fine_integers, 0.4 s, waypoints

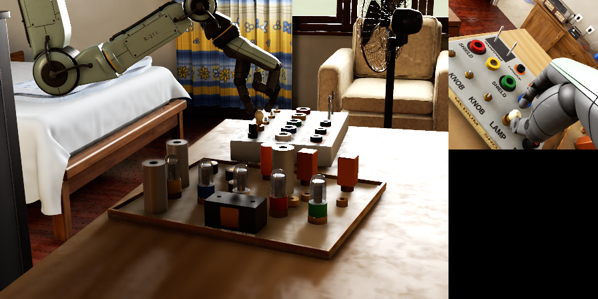R 542 161 107, 1 0 -100, 94 33 1, 10, tips 21 37 148, 21 77 150, 8 54 76, -13 52 67. Camera 911 -1252 433, -29 91 -28, 95 30 -2
54192,16126,10676,18164,25530,118,993,2057,3661,14849,2114,7683,14985,843,5445,7560,-1341,5196,6709

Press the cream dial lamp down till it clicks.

54393,16279,11356,18220,25618,-37,1298,2002,3420,14849,2015,7861,14991,843,5378,8233,-1336,5015,7513
